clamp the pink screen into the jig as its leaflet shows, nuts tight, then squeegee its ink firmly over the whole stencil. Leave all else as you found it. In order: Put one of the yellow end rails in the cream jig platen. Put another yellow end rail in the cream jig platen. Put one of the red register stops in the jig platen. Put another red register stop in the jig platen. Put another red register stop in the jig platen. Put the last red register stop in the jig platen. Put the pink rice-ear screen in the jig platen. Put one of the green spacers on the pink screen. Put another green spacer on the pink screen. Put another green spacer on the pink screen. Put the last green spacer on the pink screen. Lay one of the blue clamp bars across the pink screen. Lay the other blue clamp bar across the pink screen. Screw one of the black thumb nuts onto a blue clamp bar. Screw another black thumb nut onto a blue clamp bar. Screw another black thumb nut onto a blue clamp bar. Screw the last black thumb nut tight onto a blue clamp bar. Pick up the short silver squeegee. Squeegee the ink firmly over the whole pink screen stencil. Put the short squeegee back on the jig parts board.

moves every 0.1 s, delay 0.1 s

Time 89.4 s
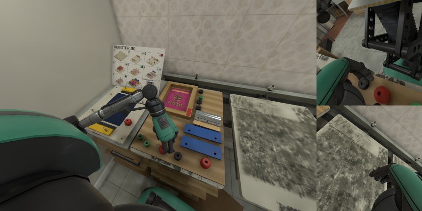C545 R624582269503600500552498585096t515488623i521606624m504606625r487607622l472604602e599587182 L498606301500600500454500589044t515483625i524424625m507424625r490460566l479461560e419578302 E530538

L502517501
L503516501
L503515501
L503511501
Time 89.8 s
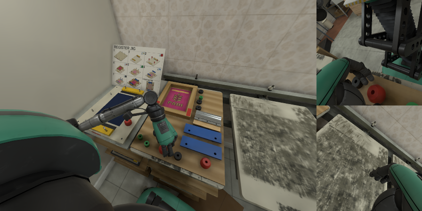C545 R624582269503600500552498585096t515488623i521606624m504606625r487607622l472604602e599587182 L497612300500600500454500589044t515483625i524424625m507424625r490460566l479461560e418580300 E530538

hold
hold
hold
L503491502
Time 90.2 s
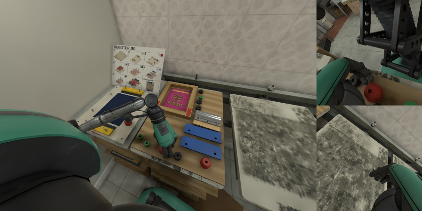C545 R624582269503600500552498585096t515488623i521606624m504606625r487607622l472604602e599587182 L497615300500600500454500589044t515483625i524424625m507424625r490460566l479461560e418580300 E530538

L503479502
L503468502
L503465502
L504465502
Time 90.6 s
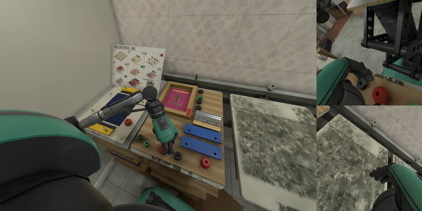C545 R624582269503600500552498585096t515488623i521606624m504606625r487607622l472604602e599587182 L497605301500600500454500589044t515483625i524424625m507424625r490460566l479461560e419578302 E530538

L504472502
L504494502
L504517501
L503529501
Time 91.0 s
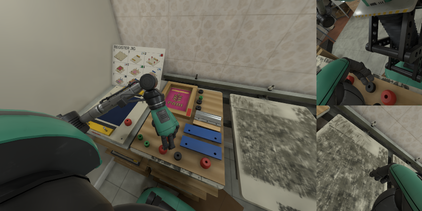C545 R624582269503600500552498585096t515488623i521606624m504606625r487607622l472604602e599587182 L498597301500600500454500589044t515483625i524424625m507424625r490460566l479461560e421576306 E530538

L502527501
L502517502
hold
hold
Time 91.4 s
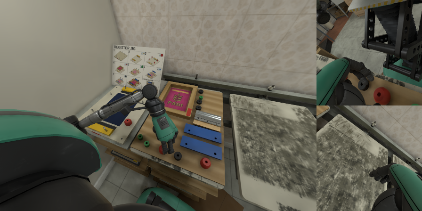C545 R624582269503600500552498585096t515488623i521606624m504606625r487607622l472604602e599587182 L497605301500600500454500589044t515483625i524424625m507424625r490460566l479461560e419578303 E530538

hold
L503510501
L503517501500500501500
L503519501
L503517501
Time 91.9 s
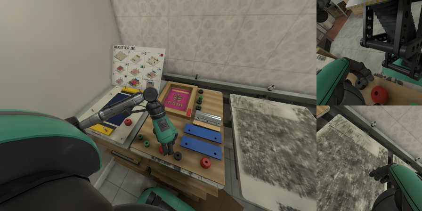C545 R624582269503600500552498585096t515488623i521606624m504606625r487607622l472604602e599587182 L497609301499600500455499589044t515483625i524424625m507424625r490460566l479461560e419579302 E530538

L503516501
L503515501
L503510501
hold
